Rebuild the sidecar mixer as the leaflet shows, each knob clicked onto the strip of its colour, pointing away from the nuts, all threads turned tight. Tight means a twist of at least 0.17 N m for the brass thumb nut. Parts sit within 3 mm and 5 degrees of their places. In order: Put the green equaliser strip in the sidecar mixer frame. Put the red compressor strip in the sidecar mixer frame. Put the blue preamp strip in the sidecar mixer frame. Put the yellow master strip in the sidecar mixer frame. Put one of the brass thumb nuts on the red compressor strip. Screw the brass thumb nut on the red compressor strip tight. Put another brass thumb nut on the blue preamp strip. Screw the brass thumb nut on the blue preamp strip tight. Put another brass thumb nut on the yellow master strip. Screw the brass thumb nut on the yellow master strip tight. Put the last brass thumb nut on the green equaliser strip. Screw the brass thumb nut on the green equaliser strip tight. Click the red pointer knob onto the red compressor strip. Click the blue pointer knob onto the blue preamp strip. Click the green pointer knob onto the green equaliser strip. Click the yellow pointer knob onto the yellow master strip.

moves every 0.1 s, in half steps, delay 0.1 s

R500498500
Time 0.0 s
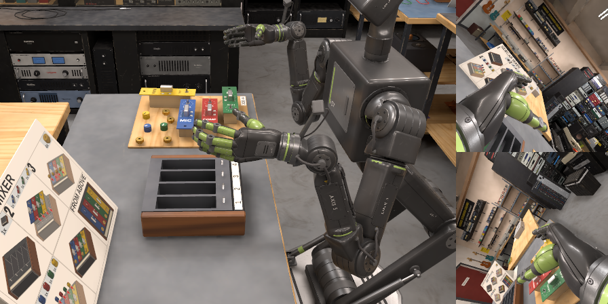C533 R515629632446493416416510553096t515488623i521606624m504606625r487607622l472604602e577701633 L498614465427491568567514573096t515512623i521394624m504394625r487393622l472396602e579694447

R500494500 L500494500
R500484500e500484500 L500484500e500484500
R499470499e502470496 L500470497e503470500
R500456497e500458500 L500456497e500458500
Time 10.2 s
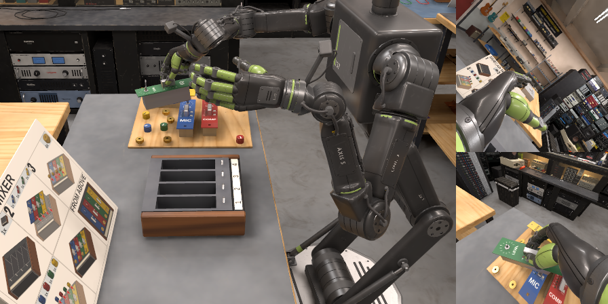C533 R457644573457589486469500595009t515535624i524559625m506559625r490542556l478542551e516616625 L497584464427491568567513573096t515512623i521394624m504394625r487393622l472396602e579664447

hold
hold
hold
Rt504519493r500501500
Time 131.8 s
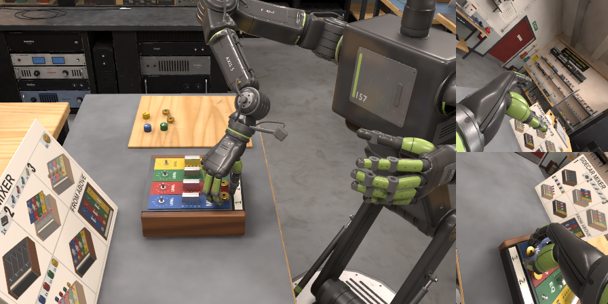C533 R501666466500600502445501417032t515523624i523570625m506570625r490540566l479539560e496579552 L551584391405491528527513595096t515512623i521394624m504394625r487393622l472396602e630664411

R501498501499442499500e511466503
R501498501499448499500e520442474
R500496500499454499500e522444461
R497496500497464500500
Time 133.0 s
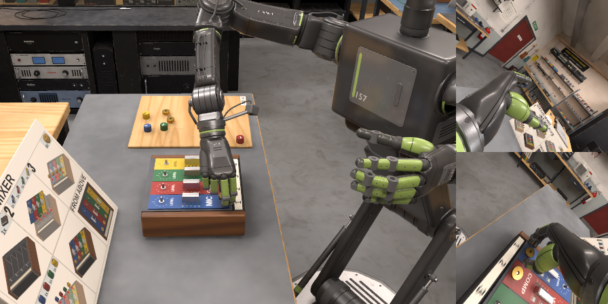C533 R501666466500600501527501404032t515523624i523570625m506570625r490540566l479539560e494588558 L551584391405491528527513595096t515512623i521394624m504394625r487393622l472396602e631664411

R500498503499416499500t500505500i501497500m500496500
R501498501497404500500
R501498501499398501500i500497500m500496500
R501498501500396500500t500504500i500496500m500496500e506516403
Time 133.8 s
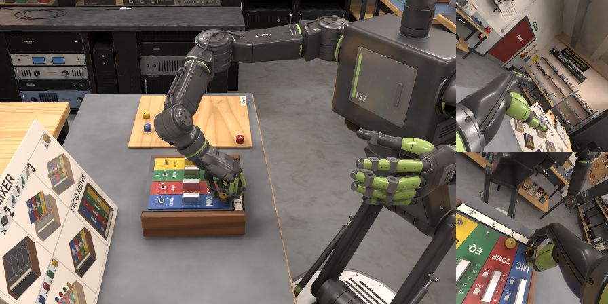C533 R501666466501600500600499503020t516528625i524564625m506563625r490540566l479539560e495605532 L551584391405491528527513595096t515512623i521394624m504394625r487393622l472396602e631664411

R500498503500584503500
R500498506501604501500t500506499m500497500r500500499l500500499e488486594
R501498504500606500500t501512497i499497499m500494498r500500497l500500497
R501498501500602500500t501516496i498494498m500492498
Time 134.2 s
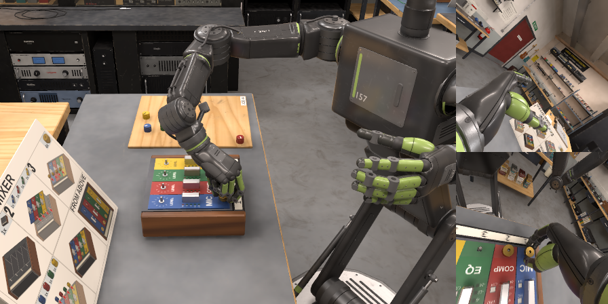C533 R501666467499600501589501455021t515528624i524562625m506565625r490540566l479539560e493603546 L551584392405491528527514595096t515512623i521394624m504394625r487393622l472396602e630664411

R501498499500594500500t502513496m500492497r500500497l501500497e504462561
R503498497500578500500t502513496i499494498r500500497l501501497
R501498499499564501500r500500497e506446516
R503498500499558501500r500500497l500500498
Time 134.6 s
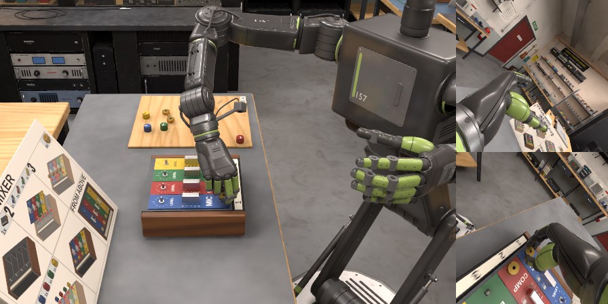C533 R501666467500600501540501408017t515530624i523562625m506563625r490540562l479539556e493596559 L551584392405491528527514595096t515512623i521394624m504394625r487393622l472396602e630664411

R501498501500554500500r500500497l500500498
R501498501501552499500e504470496
R503498500501550499500r500501498l500501498
R501498501500550500500
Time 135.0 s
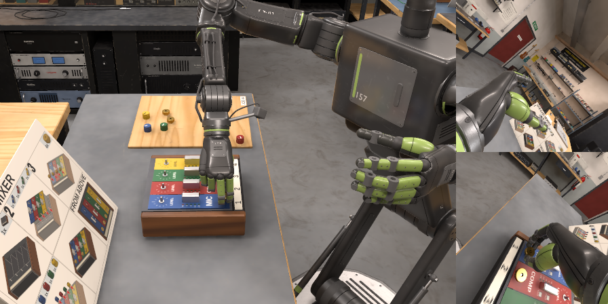C533 R501666467500600501500501400017t515530624i524561625m506563625r490540559l479540553e495585559 L551584391405491528527513595096t515512623i521394624m504394625r487393622l472396602e630664411

R501498501501552501500
R501500501501566501500r499501499l500501499
R501498501500578500500
R501498501500588500500
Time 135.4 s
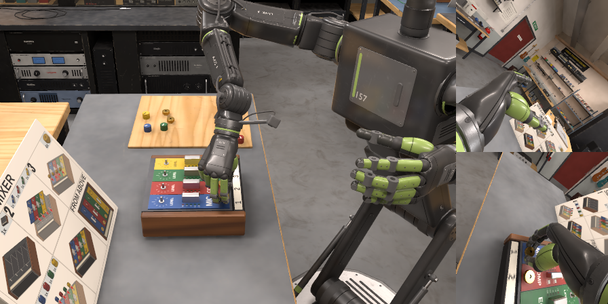C533 R501666466500600501459501409017t515530624i524561625m506563625r490541557l478541552e494588558 L551584391405491528527513595096t515512623i521394624m504394625r487393622l472396602e630664411

R501500501501600501500r500501499e497512422
R500498500501606501500
R499498501501606501500
R500498503503606500500e515514403
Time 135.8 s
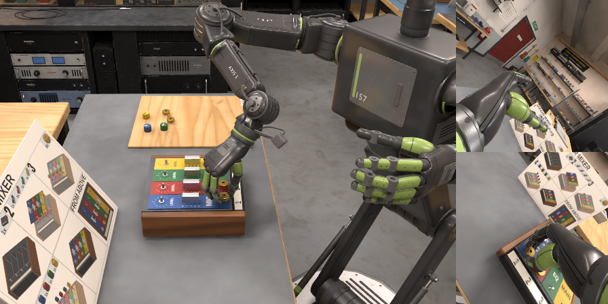C533 R501666466501600500409501459017t515530624i524562625m506563625r490542556l478542551e494592544 L551584391405491528527513595096t515512623i521394624m504394625r487393622l472396602e630664411

R500498503503606500500
R500498503503592500500t501507499i499497500m500496499
R501498504503566500500t500499500i500501500m500499500e517504447
R501498504503540500500t500498500i500502500m500502500e513480467
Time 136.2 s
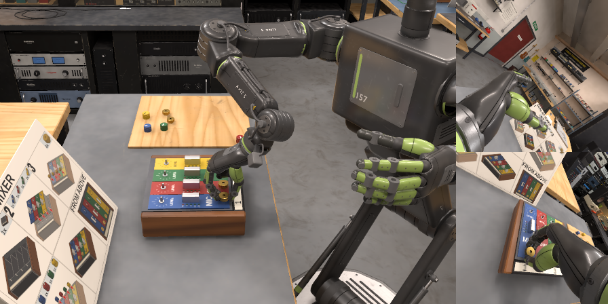C533 R501666466500600499405501532017t515530624i524562625m506563625r490542556l478542551e497596526 L551585391405491528527513595096t515512623i521394624m504394625r487393622l472396602e630664411

R503498503500516500500t500496500i500504500m500504500
Rt500495500i500507500m500507500r500499502l500499501
Rr500497503l500499504
R500498503m500503500r500499506l500499503
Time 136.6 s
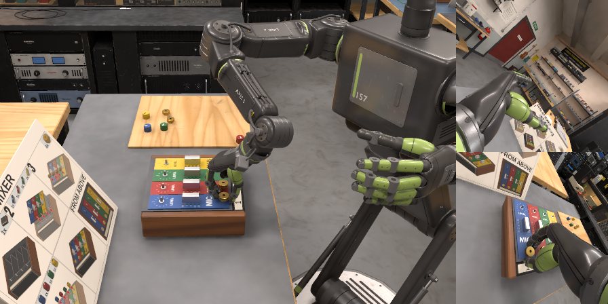C533 R501666466500600500412500548026t515526624i524566625m507567625r490542557l478541551e498594522 L551584391405491528527513595096t515512623i521394624m504394625r487393622l472396602e631664411

Rr500499504l501499505
R500498503500486500500r500500503l500500503
R500498503500468500500r500500502l500500503
R500498503500438500500i500501500r500500502
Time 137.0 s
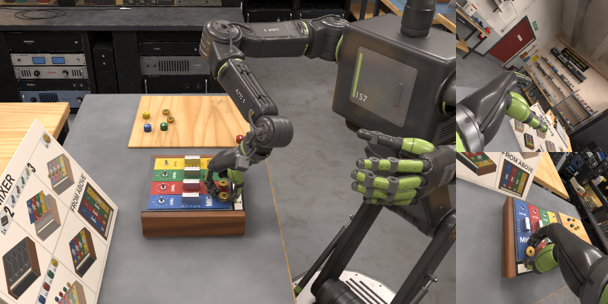C533 R501666466500600500410500544032t514523624i524570625m507570625r490540562l478540557e498594523 L551585391405491528527513595096t515512623i521394624m504394625r487393622l472396602e630664411

R500500503499406499500r500500502e484474566
R501500504499392499500r500500502l501500501
R501498504499390499500r500500502
R503498503499388499500e491488600
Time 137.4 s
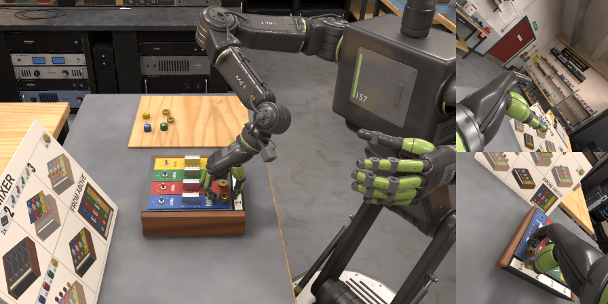C533 R501667466501600501401501483032t514523624i524571625m507570625r490540565l478540558e495589535 L551584391405491528527513595096t515512623i521394624m504394625r487393622l472396602e630664411

R503498503499388499500l500499501
R501496501497398500500e503484575
R501496501496410498500
R501498501497420497500e511458515
